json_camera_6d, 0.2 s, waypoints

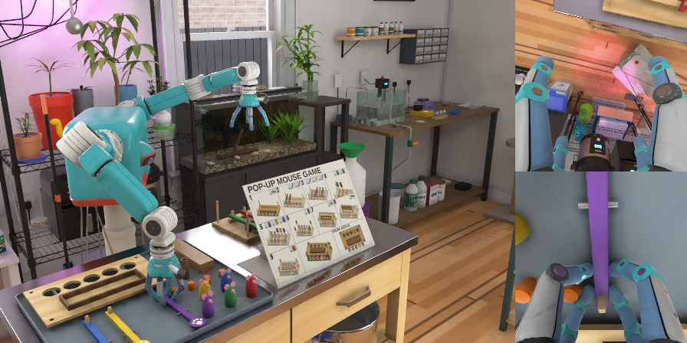R -242 333 1291, 1 96 29, -100 -2 9, 27, tips 0 -20 123, 20 0 123, 0 20 123, -20 0 123. L -33 -192 1989, 2 96 29, 11 29 -95, 126, tips 0 73 123, 73 0 123, 0 -73 123, -73 0 123. Base. Camera 1625, -2 -96 -29
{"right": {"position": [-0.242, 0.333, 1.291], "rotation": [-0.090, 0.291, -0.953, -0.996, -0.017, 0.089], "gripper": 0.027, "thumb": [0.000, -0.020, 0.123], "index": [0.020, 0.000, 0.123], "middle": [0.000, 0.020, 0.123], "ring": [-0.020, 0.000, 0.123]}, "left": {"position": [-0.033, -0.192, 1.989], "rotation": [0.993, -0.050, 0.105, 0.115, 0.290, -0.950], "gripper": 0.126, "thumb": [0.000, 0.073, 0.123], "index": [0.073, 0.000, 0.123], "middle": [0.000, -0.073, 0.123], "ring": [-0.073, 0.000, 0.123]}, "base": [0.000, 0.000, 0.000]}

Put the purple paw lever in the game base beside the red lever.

{"right": {"position": [-0.242, 0.333, 1.291], "rotation": [-0.090, 0.291, -0.953, -0.996, -0.017, 0.089], "gripper": 0.021, "thumb": [0.000, -0.016, 0.122], "index": [0.015, 0.000, 0.122], "middle": [0.000, 0.015, 0.122], "ring": [-0.015, 0.000, 0.122]}, "left": {"position": [-0.033, -0.192, 1.989], "rotation": [0.993, -0.049, 0.105, 0.115, 0.290, -0.950], "gripper": 0.126, "thumb": [0.000, 0.073, 0.123], "index": [0.073, 0.000, 0.123], "middle": [0.000, -0.073, 0.123], "ring": [-0.073, 0.000, 0.123]}, "base": [0.000, 0.000, 0.000]}
